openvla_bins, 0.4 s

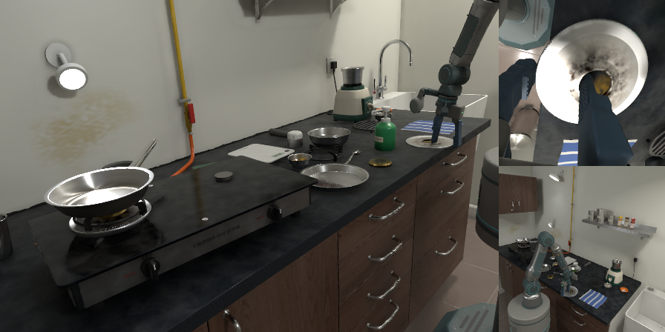R 709 -97 1402, -3 90 44, -69 -33 64, 63. Base. Camera 435, -9 -94 -32

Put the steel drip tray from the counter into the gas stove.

116 81 122 127 123 127 156 128 128 128
